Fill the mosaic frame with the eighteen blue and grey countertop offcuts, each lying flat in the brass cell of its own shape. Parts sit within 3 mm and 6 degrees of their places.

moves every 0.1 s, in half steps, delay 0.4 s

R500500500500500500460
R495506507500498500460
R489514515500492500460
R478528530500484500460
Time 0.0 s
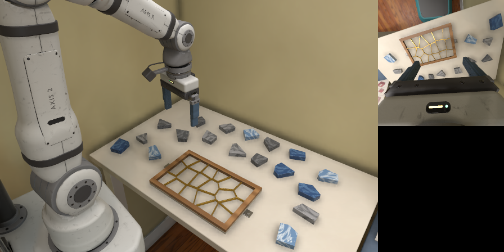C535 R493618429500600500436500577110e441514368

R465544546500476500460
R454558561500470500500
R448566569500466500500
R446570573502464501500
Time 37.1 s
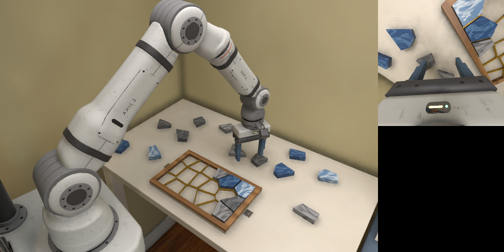C535 R550671448501600497405500470073e497549408

R519510585499494497500
R515510561
R509508539500498500500
R505502518
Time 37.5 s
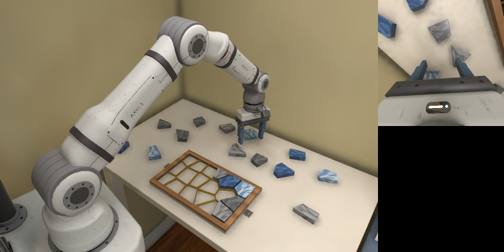C535 R555671472501600494406499465073e499562421

hold
R500500500
hold
R500502500
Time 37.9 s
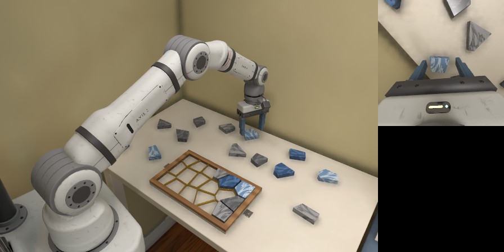C535 R558674486502600493408499462073e500575429

R500508500
R500514500
R500518500501500498500
R500516500
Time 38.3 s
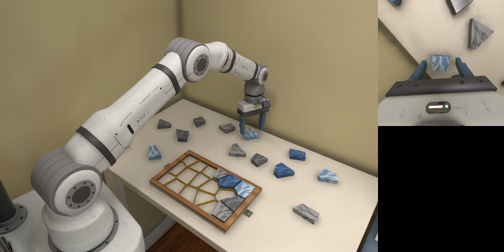C535 R558674487502600493408500462073e500576429

R500512500
R500510500
hold
R498502499
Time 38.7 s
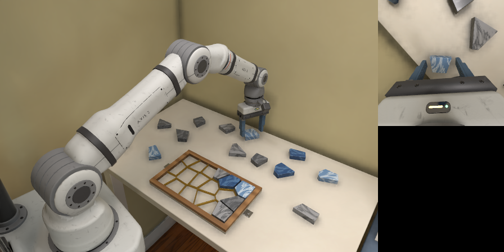C535 R558676487503600494408500462073e501577429

R498500499500500500460
R500500500500500500460
R500500500500500500460
R500500500500500500460
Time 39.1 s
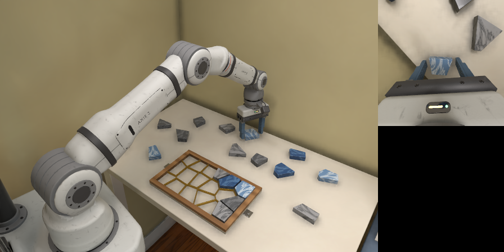C535 R558679487503600494408500462073e501578430

R500500500500500500460
R500500500500500500490
R500498500500500500490
R500488500500500500490
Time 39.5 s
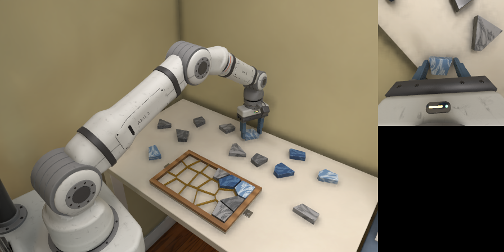C535 R558679487503600494408500462059e501578430

R498476499
R489468491500504500500
R477464479500508500500
R458466462500514500500
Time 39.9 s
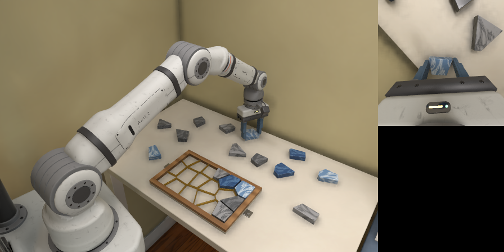C535 R558679487503600494408500462058e501578430

R441472446500522500500
R427484433500526500500
R419492425499528502500
R416496422499530502500
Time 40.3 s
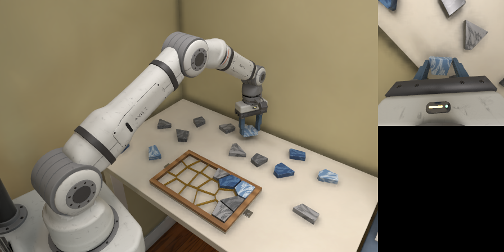C535 R555672484503600494406501466058e499572428

R416498424500530500500
R416498424500530500500
R416498424499530502500
R416498422499532502500
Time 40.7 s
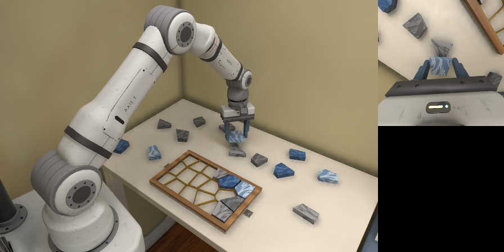C535 R539669469501600493401500485058e491554421

R416498422499532502500
R417498424499530502500
R417498424499530502500
R417500424500530500500
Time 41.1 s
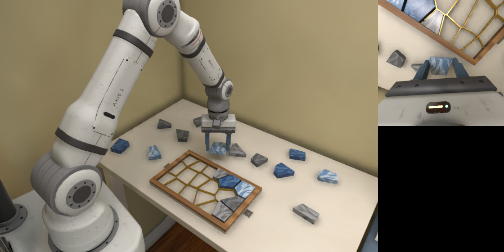C535 R521669452500600494400501508058e483541412

R417502424500530500500
R424504429499528502500
R434506441499524502500
R453508458500516500500
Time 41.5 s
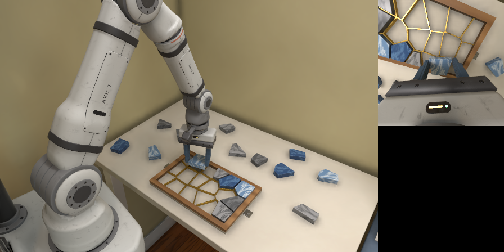C535 R502669435498600494405500531058e474532405

R469506471500510500500
R486502487
R495500496
R500500500
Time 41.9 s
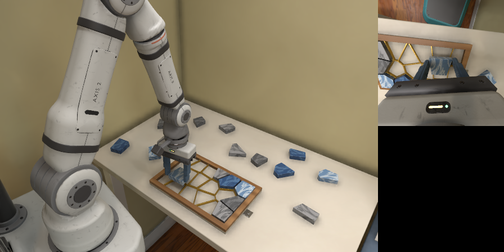C535 R487671420497600494413500549058e468526398

hold
hold
R500504500500502500500
R500510500
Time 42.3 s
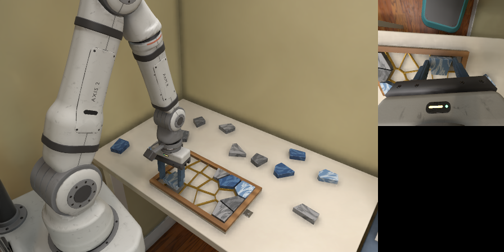C535 R484672418497600494415500552058e467525398

R502516501
R502516501
R500516500
R500514500
R500510500
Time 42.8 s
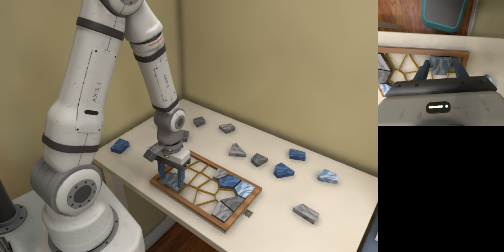C535 R484673418496600494415500553058e468526399

R500506500500500500510
R500502500500500500505
hold
hold
